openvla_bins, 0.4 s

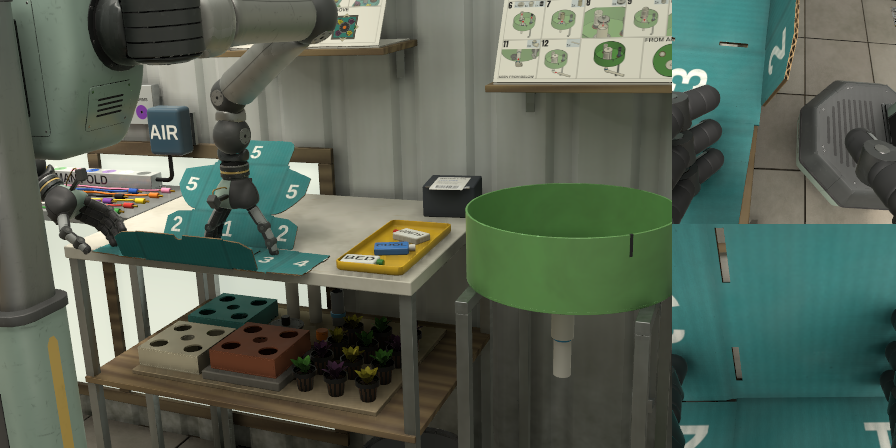R -197 45 1819, 5 96 27, -92 -6 38, 126, tips 0 -74 145, 23 74 147, 0 73 147, -23 73 147. L -496 34 1835, 71 68 -15, -44 27 -86, 80, tips 0 50 145, 23 -48 146, 0 -48 146, -23 -48 146. Base. Camera 1371, -6 -96 -28

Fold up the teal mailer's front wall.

123 133 119 128 124 127 232 128 128 127 128 128 127 128 129 127 128 128 128 128 128 128 128 128 128 163 128 128 128 128 128 128 128 128 128 128 128 128 128 128 128
